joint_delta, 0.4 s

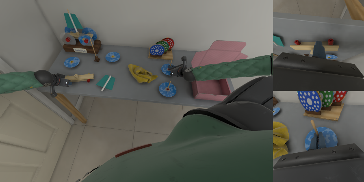R joints -11 83 -35 116 -31 -34 -68, 600 -567 42, 87 -3 -49, -3 -100 0, 4. L joints 89 39 -125 102 -125 29 -138, 788 129 44, 37 -35 -86, 69 73 0, 0. Torso joints 802. Base. Camera 123 -36 747, 48 -25 -84, -46 -89 0

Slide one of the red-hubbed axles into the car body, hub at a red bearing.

R500500500500500500500496 L505507509514493517518528 B500500500
